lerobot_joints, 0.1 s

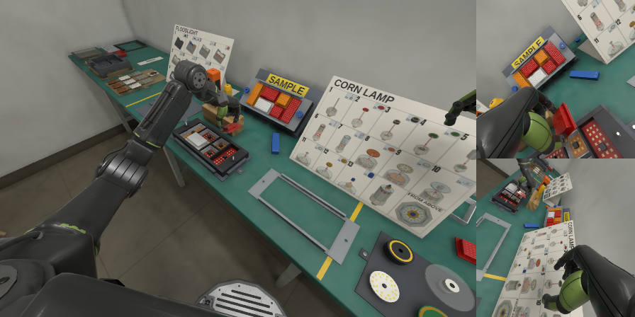R joints 74 65 -30 97 93 -99 -12, 455 -358 291, 5 -4 -100, 76 65 1, 32, tips 15 14 125, 15 79 126, 6 43 73, -10 40 65, -21 39 59. L joints 57 24 -30 84 51 -87 -5, 598 154 111, 0 0 -100, -81 58 0, 25, tips 14 -18 125, 14 -72 125, 6 -45 63, -10 -43 56, -22 -41 51. Torso joints 346. Base. Head 12 48. Camera 100 15 509, 65 14 -75, 21 -98 0
{"right_j1.pos": 73.9, "right_j2.pos": 64.9, "right_j3.pos": -29.6, "right_j4.pos": 96.7, "right_j5.pos": 92.7, "right_j6.pos": -98.7, "right_j7.pos": -12.5, "right_grip.pos": 33, "right_thumb_x.pos": 15.0, "right_thumb_y.pos": 14.1, "right_thumb_z.pos": 124.5, "right_index_x.pos": 15.3, "right_index_y.pos": 78.6, "right_index_z.pos": 125.7, "right_middle_x.pos": 6.1, "right_middle_y.pos": 43.3, "right_middle_z.pos": 73.4, "right_ring_x.pos": -9.7, "right_ring_y.pos": 40.2, "right_ring_z.pos": 65.0, "right_little_x.pos": -21.4, "right_little_y.pos": 39.3, "right_little_z.pos": 58.8, "left_j1.pos": 57.2, "left_j2.pos": 24.2, "left_j3.pos": -30.4, "left_j4.pos": 83.9, "left_j5.pos": 51.4, "left_j6.pos": -87.0, "left_j7.pos": -4.8, "left_grip.pos": 26, "left_thumb_x.pos": 13.9, "left_thumb_y.pos": -18.3, "left_thumb_z.pos": 124.5, "left_index_x.pos": 14.2, "left_index_y.pos": -71.8, "left_index_z.pos": 125.3, "left_middle_x.pos": 6.2, "left_middle_y.pos": -44.8, "left_middle_z.pos": 62.5, "left_ring_x.pos": -10.0, "left_ring_y.pos": -43.0, "left_ring_z.pos": 55.6, "left_little_x.pos": -21.8, "left_little_y.pos": -41.5, "left_little_z.pos": 50.9, "t1.pos": 345.9, "forward.pos": 0.0, "left.pos": 0.0, "turn_left.pos": 0.0, "pan.pos": 12.1, "tilt.pos": 48.1}

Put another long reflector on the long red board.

{"right_j1.pos": 76.5, "right_j2.pos": 62.8, "right_j3.pos": -30.6, "right_j4.pos": 84.8, "right_j5.pos": 89.5, "right_j6.pos": -99.8, "right_j7.pos": -24.7, "right_grip.pos": 40, "right_thumb_x.pos": 15.1, "right_thumb_y.pos": 10.3, "right_thumb_z.pos": 124.5, "right_index_x.pos": 15.0, "right_index_y.pos": 83.5, "right_index_z.pos": 125.7, "right_middle_x.pos": 6.1, "right_middle_y.pos": 43.3, "right_middle_z.pos": 73.6, "right_ring_x.pos": -9.7, "right_ring_y.pos": 40.2, "right_ring_z.pos": 66.7, "right_little_x.pos": -21.4, "right_little_y.pos": 39.3, "right_little_z.pos": 59.8, "left_j1.pos": 57.2, "left_j2.pos": 24.3, "left_j3.pos": -30.4, "left_j4.pos": 84.0, "left_j5.pos": 51.4, "left_j6.pos": -87.0, "left_j7.pos": -4.8, "left_grip.pos": 10, "left_thumb_x.pos": 15.9, "left_thumb_y.pos": -36.3, "left_thumb_z.pos": 120.5, "left_index_x.pos": 17.8, "left_index_y.pos": -53.5, "left_index_z.pos": 121.1, "left_middle_x.pos": 6.2, "left_middle_y.pos": -44.8, "left_middle_z.pos": 62.4, "left_ring_x.pos": -10.1, "left_ring_y.pos": -43.2, "left_ring_z.pos": 55.1, "left_little_x.pos": -21.2, "left_little_y.pos": -40.6, "left_little_z.pos": 51.7, "t1.pos": 346.0, "forward.pos": 0.1, "left.pos": 0.3, "turn_left.pos": 0.0, "pan.pos": 12.1, "tilt.pos": 48.0}
